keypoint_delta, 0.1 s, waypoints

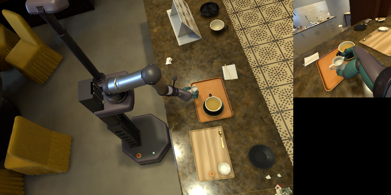R 21 1413 691, 55 65 52, 69 0 -73, 36, tips 15 21 124, 24 72 125, 6 71 125, -10 43 56, -22 42 51. Base. Camera 1532, -19 89 42, 98 21 0

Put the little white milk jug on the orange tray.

R527519525488500503476500532t502515497i499492498m500493498r500499500l500500500 B500500500
